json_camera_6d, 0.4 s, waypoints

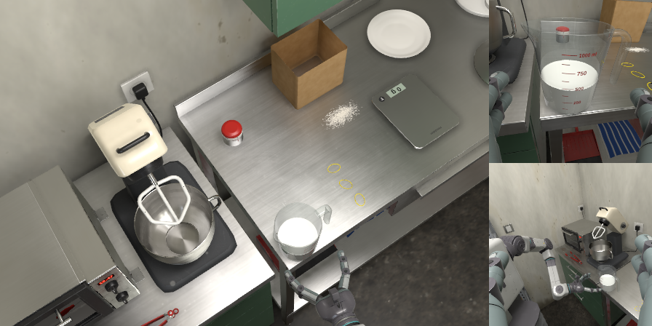R 617 27 903, -99 10 10, -3 -81 59, 126, tips 0 -75 146, 12 74 147, -12 74 147. L 176 258 1419, -35 -70 62, 93 -36 12, 126, tips 0 72 145, 12 -71 147, -12 -71 147. Camera 1483, -7 -46 -88
{"right": {"position": [0.617, 0.027, 0.903], "rotation": [-0.142, -0.576, -0.805, -0.026, -0.810, 0.585], "gripper": 0.126, "thumb": [0.000, -0.075, 0.146], "index": [0.012, 0.074, 0.147], "middle": [-0.012, 0.074, 0.147]}, "left": {"position": [0.176, 0.258, 1.419], "rotation": [-0.142, -0.620, -0.771, 0.925, -0.361, 0.119], "gripper": 0.126, "thumb": [0.000, 0.072, 0.145], "index": [0.012, -0.071, 0.147], "middle": [-0.012, -0.071, 0.147]}}

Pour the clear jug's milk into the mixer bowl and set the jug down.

{"right": {"position": [0.617, 0.027, 0.903], "rotation": [-0.142, -0.576, -0.805, -0.026, -0.811, 0.585], "gripper": 0.126, "thumb": [0.000, -0.075, 0.146], "index": [0.012, 0.074, 0.147], "middle": [-0.012, 0.074, 0.147]}, "left": {"position": [0.157, 0.210, 1.457], "rotation": [-0.142, -0.621, -0.771, 0.925, -0.360, 0.120], "gripper": 0.126, "thumb": [0.000, 0.072, 0.145], "index": [0.012, -0.071, 0.147], "middle": [-0.012, -0.071, 0.147]}}
